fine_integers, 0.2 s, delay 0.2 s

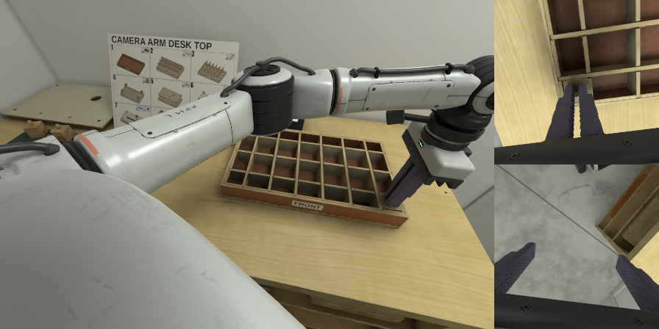R 335 -368 161, 0 0 -100, 53 85 0, 128. L 550 -5 71, -1 0 -100, 87 49 -1, 8. Base. Head 41 46. Camera 130 53 465, 52 46 -72, 66 -75 0
33456,-36777,16094,8710,30159,39,12800,54991,-464,7082,-15768,-27044,86,842,0,0,0,7217,8030

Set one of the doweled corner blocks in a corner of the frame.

33466,-36770,16101,8708,30159,37,12800,54924,-520,6918,-15801,-27077,38,0,-1,-4,-2,7211,8029
